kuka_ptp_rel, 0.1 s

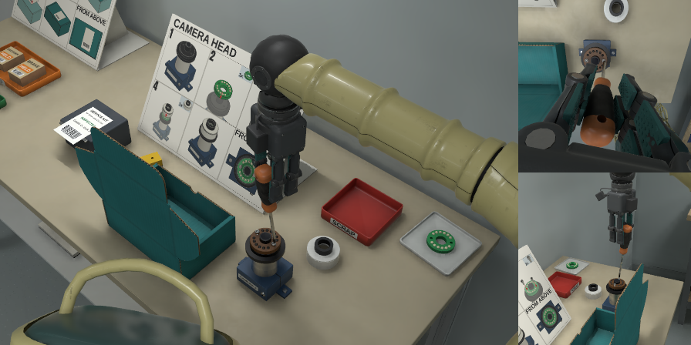R joints 124 12 86 94 -56 -91 -74, 596 178 1070, -1 0 -100, -42 -91 1, 31. Torso joints 435. Camera -58 -207 1832, 60 39 -70, 54 -84 1

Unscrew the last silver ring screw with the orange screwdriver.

PTP_REL {A1 1.34, A2 -0.06, A3 -1.67, A4 0.02, A5 1.29, A6 1.18, A7 11.10}
GRIP(22.4)
